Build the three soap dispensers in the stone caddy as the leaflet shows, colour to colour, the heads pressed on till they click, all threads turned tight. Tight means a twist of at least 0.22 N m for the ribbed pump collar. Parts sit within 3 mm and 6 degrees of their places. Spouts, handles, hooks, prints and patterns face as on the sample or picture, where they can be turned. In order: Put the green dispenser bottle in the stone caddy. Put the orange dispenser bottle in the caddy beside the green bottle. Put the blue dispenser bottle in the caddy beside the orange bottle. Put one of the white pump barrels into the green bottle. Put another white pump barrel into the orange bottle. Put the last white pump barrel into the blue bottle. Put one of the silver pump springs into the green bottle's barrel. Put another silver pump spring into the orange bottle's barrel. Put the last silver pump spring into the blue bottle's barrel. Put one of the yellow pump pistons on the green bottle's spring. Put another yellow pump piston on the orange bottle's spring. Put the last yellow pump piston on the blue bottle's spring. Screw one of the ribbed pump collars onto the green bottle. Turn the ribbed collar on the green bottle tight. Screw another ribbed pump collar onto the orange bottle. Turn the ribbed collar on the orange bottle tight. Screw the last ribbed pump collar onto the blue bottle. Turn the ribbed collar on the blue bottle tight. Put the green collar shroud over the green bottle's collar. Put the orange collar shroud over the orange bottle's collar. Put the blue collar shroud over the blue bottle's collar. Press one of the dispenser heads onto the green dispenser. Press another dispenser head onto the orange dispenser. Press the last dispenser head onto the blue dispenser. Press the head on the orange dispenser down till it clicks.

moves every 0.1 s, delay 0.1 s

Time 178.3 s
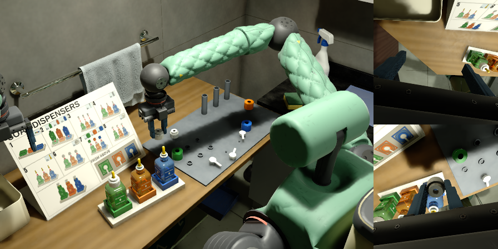C536 R472695502500600500577499564033e577634566 L385662437500600500580500560110e406661326

R482479448500464500500e455502480
R484481451499467500500e458504480
R487487459499472500500e464506483
R490494467500478501500e469508486
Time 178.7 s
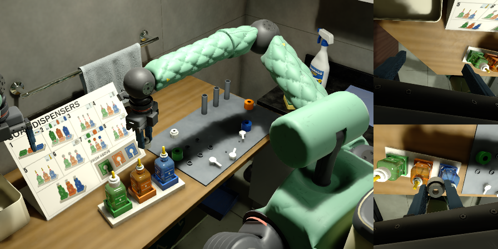C536 R463687481501600500535500594033e561633558 L385662437500600500580500560110e406661326

R495502481500486501500e479509492
R499506493
R501505499
R501501500500500500500
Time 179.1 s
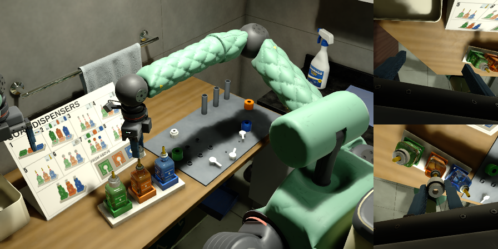C536 R461689474500600500519500598033e557635556 L385662437500600500580500560110e406661326

hold
hold
R501504499
R500509500
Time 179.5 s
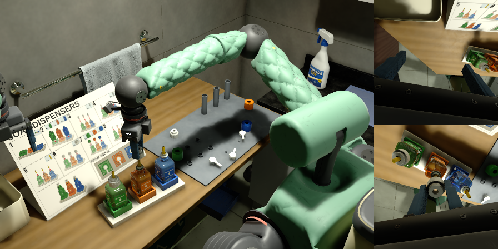C536 R461689474500600500519500598033e556636556 L385662437500600500580500561110e406661326

R501513500499500500500
R501515500
R501514500500500500500
R502512500
